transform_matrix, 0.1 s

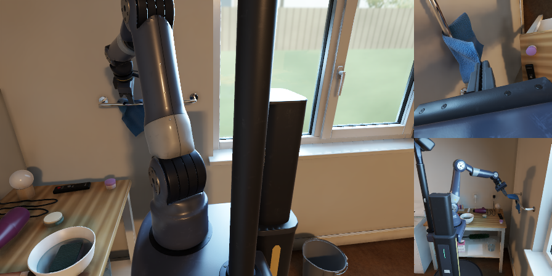R 241 -506 1161, 0 -56 -83, 0 83 -56, 3. Camera 49 490 1378, -11 -92 -37, -99 12 -1
matrix: -1.000 -0.001 0.005 0.241 -0.004 0.831 -0.557 -0.506 -0.003 -0.557 -0.831 1.161; gripper: 0.003

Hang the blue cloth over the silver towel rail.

matrix: -1.000 -0.005 -0.001 0.242 -0.003 0.845 -0.534 -0.495 0.003 -0.534 -0.845 1.124; gripper: 0.004
